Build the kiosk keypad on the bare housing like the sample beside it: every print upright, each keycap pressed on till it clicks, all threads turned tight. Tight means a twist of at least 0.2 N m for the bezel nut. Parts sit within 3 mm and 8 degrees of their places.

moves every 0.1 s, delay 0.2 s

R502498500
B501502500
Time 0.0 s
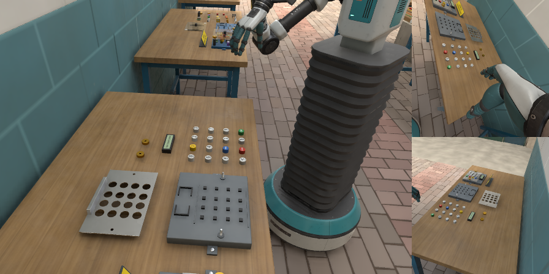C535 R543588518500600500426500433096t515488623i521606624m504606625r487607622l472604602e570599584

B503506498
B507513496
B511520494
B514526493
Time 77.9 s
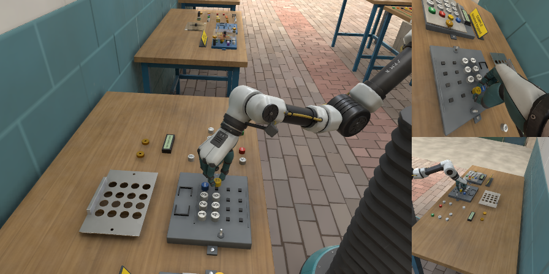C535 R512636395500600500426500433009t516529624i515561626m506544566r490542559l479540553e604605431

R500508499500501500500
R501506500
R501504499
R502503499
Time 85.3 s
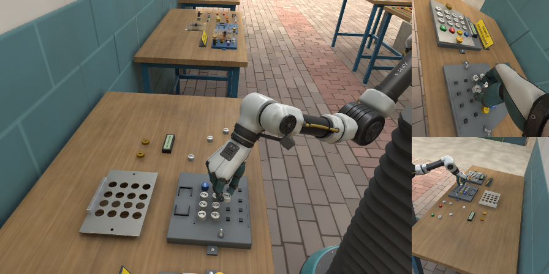C535 R518634375500600500426500433006t515533624i516564625m507545562r490543556l478541551e608602415

R502503493
hold
R501498500
hold
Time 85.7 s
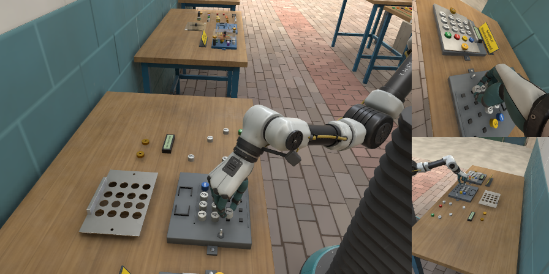C535 R519636369500600500426500433006t515533624i516564625m507545562r490543556l478541551e609601412

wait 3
R501504501
R501509502
R502509502
R502506501
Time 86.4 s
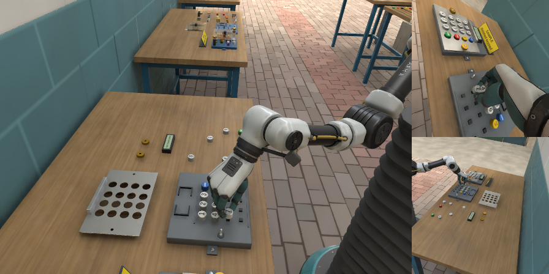C535 R519638369500600500426500433006t515533624i516564625m507545562r490543556l478541551e609602413

R501504500
R501503499
hold
hold
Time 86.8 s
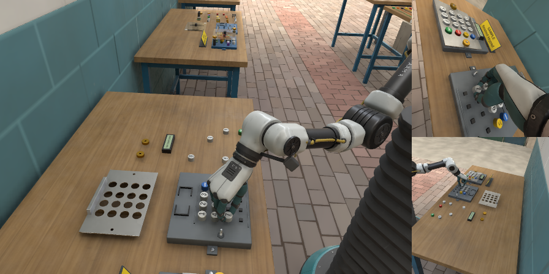C535 R519641370500600500426500433006t515533624i516563625m507545562r490543556l478541551e610602413

Rt501507498i501493498
Rt500502499i500497499
R501498500t500499500i500501500
R501496500t500497500i500503500
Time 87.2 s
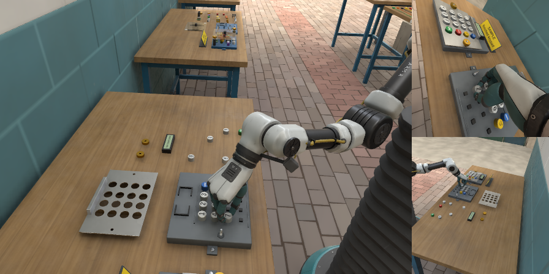C535 R519641369500600500426500433007t515532624i516563625m507545562r490543556l478541551e610602413

R501490500t500496500i500505500
R500484502t500492500i500507500m500499505r500500503l500500503
R496482513i500504500m500498507r500499504l500499503
R492484526m499499508r500498507l501498506
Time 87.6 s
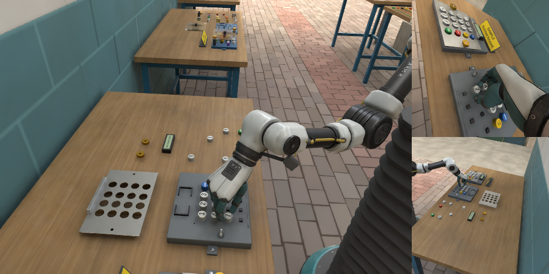C535 R519638370500600500426500433015t515527624i516569625m507545564r490542557l478541552e609602413

R486489538m499500506r500499504l500499503
R484495545m500500504r500500503l500500503
R482497548i499500501r500500502l500500502
R483498548m500500502r500500502
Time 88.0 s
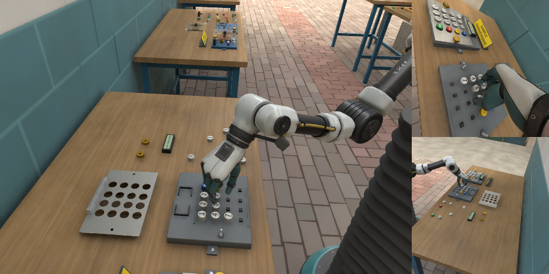C535 R513634384500600500426500433019t515523624i516571625m506543572r490541563l478540557e604602423

R483498548r500500502
R483498547500501500500l501500501
R482498548r500499501
R482499547l500499501
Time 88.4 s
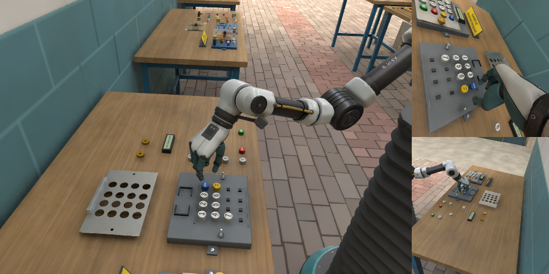C535 R504634404500600500426500433019t515523624i515571626m506543574r490541565l478540559e598600437

R482501548
R483505547
R486510540
R490513530l501500500
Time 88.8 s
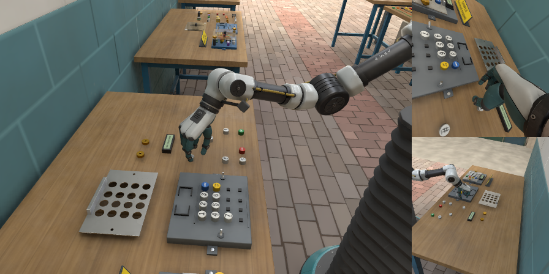C535 R496636424500600500425500433019t515523624i515571626m506543574r490540566l478539560e592594448

R495513517
R498511509
R501506502
hold
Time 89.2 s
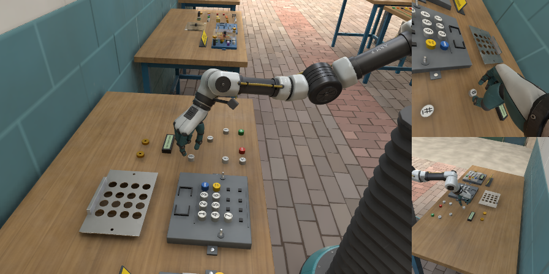C535 R492642433500600500425500433019t515523624i515571626m506543574r490540566l479539560e588589450

hold
hold
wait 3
R502506499t500504501i500493500
R503513499
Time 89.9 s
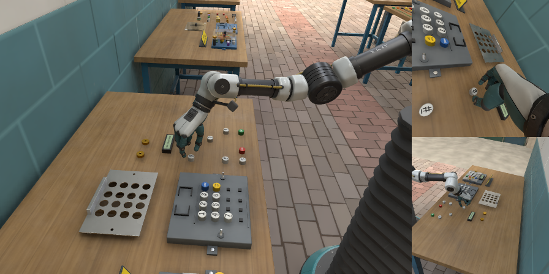C535 R492643433500600500425500433019t515523624i515571626m506543574r490540566l479539560e589589450

R503511499500499500500t500504500i500492499
R502504499t500506500i501492500
Ri501494500
Rt500502500
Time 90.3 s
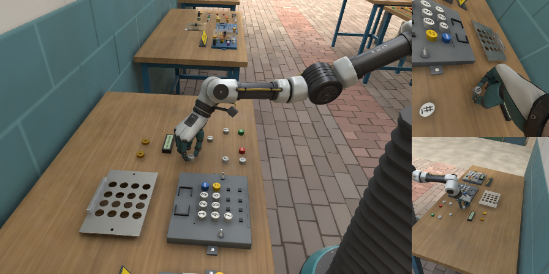C535 R493647433500600500426500433010t515528625i515562626m506543574r490540566l479539560e588589449

R502498500t501504499i501495498
Rt501509497i501491496m500500497r500501498l500500498
Rt501512496i501488496r500500497
R502497500i501489496m500500497r500500497l501500497
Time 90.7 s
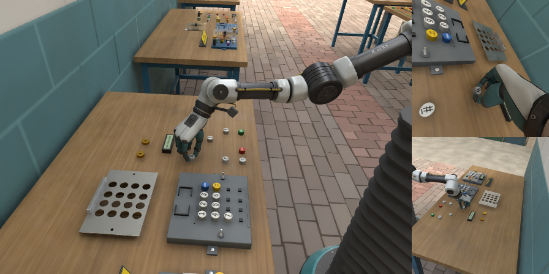C535 R493647433500600500426500433008t515529625i516560625m506543574r490540565l479539559e588589449

R502490499t501512497i502489497m500500497r500500497
R503482497m500500497r500500497l501501497
R507474489t501510498i502491497m500500497r500500497
R511472480t501506499i501494498m500500497r500500497l500500498
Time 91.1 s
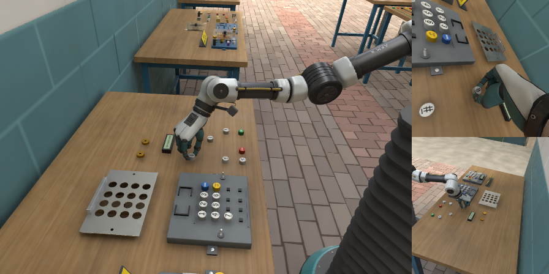C535 R493644433500600500426500433008t515529624i516560626m506544570r490540561l479539556e589590450

R516474466t500505499i500495499m500500497r500501498l500501498
R521480456t501507498i500494498
R524488450t501508498i501492498m500501498l500501499
R524494449t501509498i501491497m500501498r499501499l500501499
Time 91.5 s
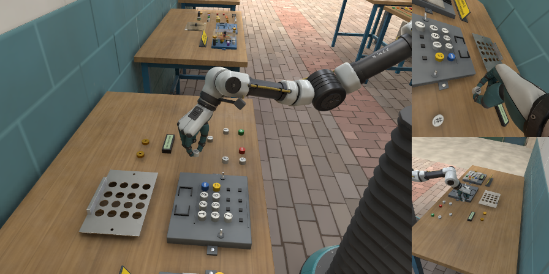C535 R499635420500600500426500433008t515529624i515560626m506544566r491541559l479540553e594596447

R524497449t501510498i502490497m500501498r499501498
R524498448t501509498i502491497m500500498l500501499
R523498449t501508498i501493498m500500499r500501499
R523500450t500505499i500495499m500499501r500501500
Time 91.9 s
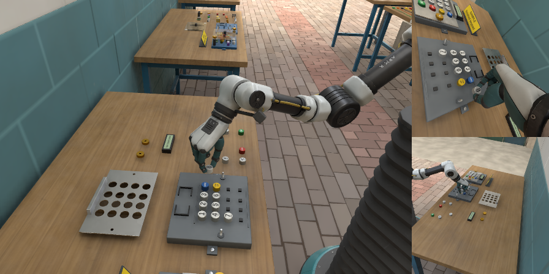C535 R509633399500600500426500433008t515529624i516560626m506545564r490542557l478542552e601603434

R521501455m500499502r500500501l500499501
R518502463t501505499i501494498m500500502r500500502l500499502
R513504475m500500502
R508505484
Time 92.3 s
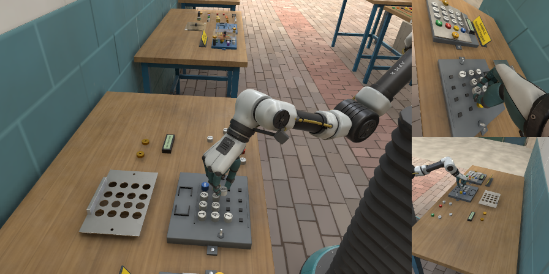C535 R517634381500600500426500433008t515529624i515561626m507544565r490542558l478541553e608604421

R504503493
hold
hold
hold
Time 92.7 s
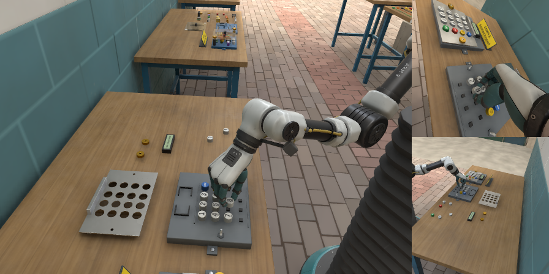C535 R519636377500600500426500433009t516529625i516560625m507544566r490542559l478541554e610605418

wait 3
R500504500
R499510500
R500510500
R501506499
R501503499
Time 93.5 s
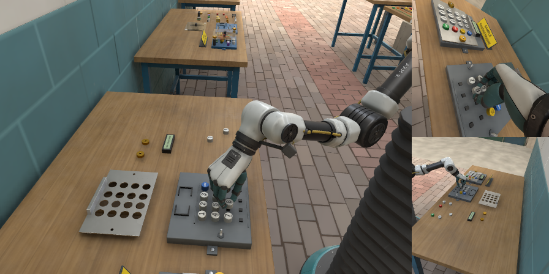C535 R519639377500600500426500433009t516529625i516560625m507544566r490542559l478541554e610605418

R501503499
hold
hold
Rt500507498
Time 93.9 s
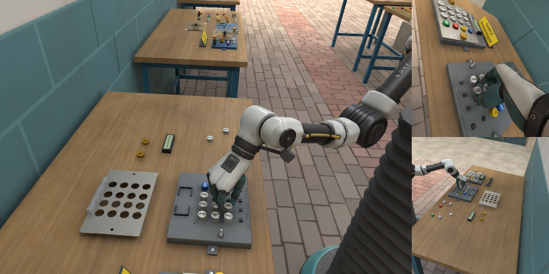C535 R519641377500600500426500433009t516529625i516560625m507544566r490542559l478541554e610605418

Rt500506499
Rt500505499i501496499
Rt500501500i500499500
R501498500t500499500i500501500
Rt500497500i499503500
R501496500t500495500i499505500
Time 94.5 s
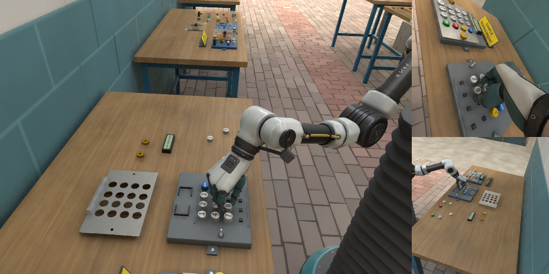C535 R519641377500600500426500433009t516528625i516561626m507544566r490542559l478541554e610605418

R502490500t500493500i500510500m500499503r500500502l500500502
R502484503t500497500i500508500m500499505
R502482514m500500505l501498503
R503484529m500500504r500500502l501498503
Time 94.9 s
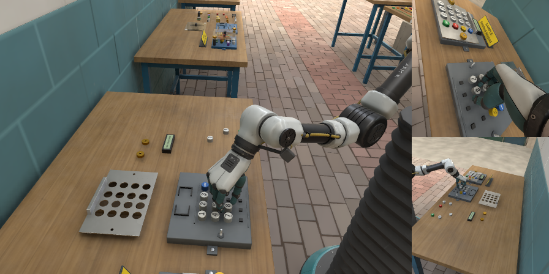C535 R519639377500600500426500433019t515522625i515569626m507543568r490542560l478541555e609605419

R504489543l501499503
R504495552m500500502r500500502
R504498555r500500502l500500502
R504498555
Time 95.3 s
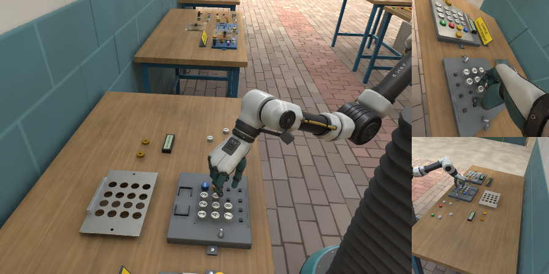C535 R519634391500600500426500433020t515522625i515572626m507543573r490542562l479539558e609609431

R505498554r500499501
R505498553r500499501
R505498554
R504498554r500499501
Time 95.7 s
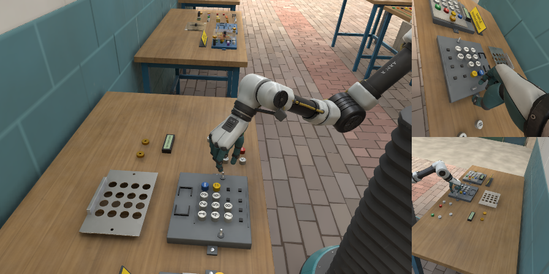C535 R520634414500600500426500433020t515522625i515572626m507543574r490541564l478539560e610610454

R504498554
R504498554r500499501
R505499554
R505499554500501500500
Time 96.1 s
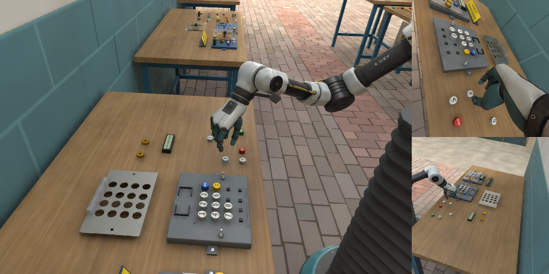C535 R521634437500600500426500433020t515522625i515572626m507543574r490540565l478539560e612604480

R504501554
R504504552
R503510545
R503514534
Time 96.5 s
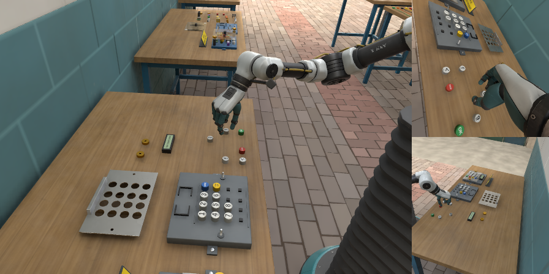C535 R522635460500600500425500433020t515522625i515572626m507543574r490540566l478539560e616590501

R502515521
R501513509
R501507502
hold
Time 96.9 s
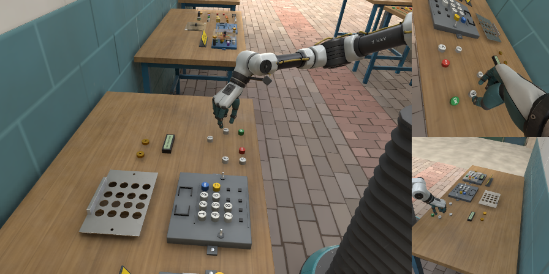C535 R522641473500600500425500433020t515522625i515572626m507543574r490540566l478539560e618586505

hold
R501499499
hold
hold
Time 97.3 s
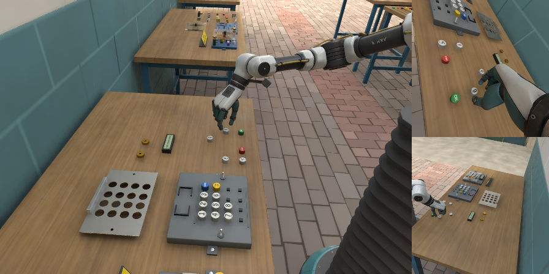C535 R522642473500600500425500433020t515522625i515572626m507543574r490540566l478539560e618587505

hold
R502506498t500506500i500494500
R502514498
R502512498t500506500i500494500
R501504499t499505500i500494500
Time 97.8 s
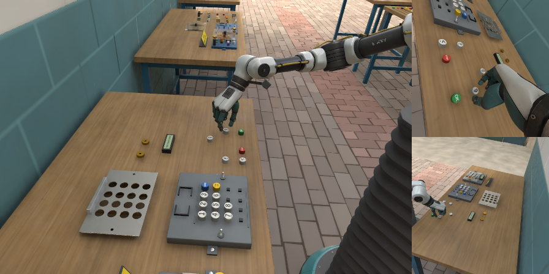C535 R523646473500600500425500433014t516527625i515567626m507543574r490540566l478539560e618589503

Rt499505500i500494500
Rt499505500i500494500
Rt501504498i501495498
Rt501508497i501491497m500500498r500501498l500500498
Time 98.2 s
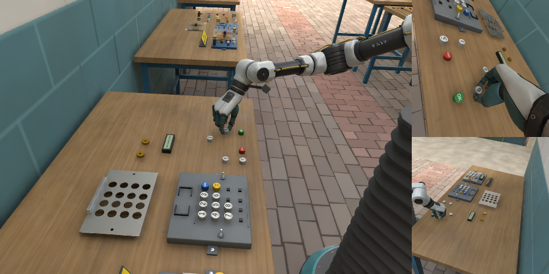C535 R523647473500600500425500433008t515530625i515563626m507543574r490540566l478539560e618590503

R500499499t502512496i502488496m500500497r500500497l501500497
R500497499i502489497m500500497r500500497
R501491498t502513497m500500497r500500497l501501497
R501483496m500500497r500500497
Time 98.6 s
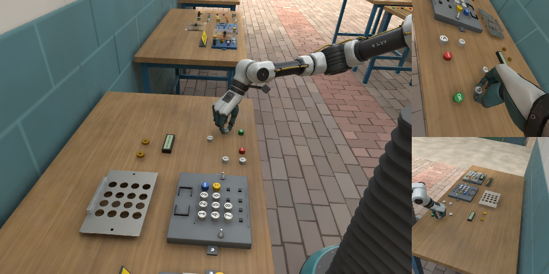C535 R522647473500600500425500433007t515531624i516562626m507543571r490540563l479539557e618590502

R501475487t501512497m500500497r500500497l500500498
R500471476i501488496m500500497r500500497l500500498
R498473462
R498481451t501510497i501490497m500500497r500501497l500501498
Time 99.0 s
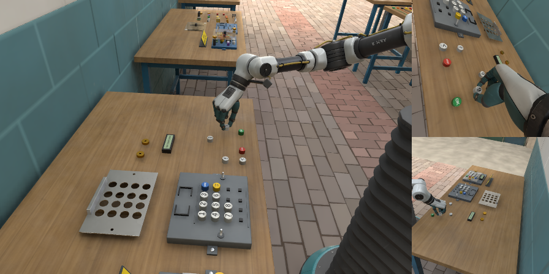C535 R523639468500600500425500433007t515531624i516562626m507544568r490540560l479540554e617587504

R498489444m500500497l500501498
R497494442
R497497441m500501498r499501499l500501499
R498498442
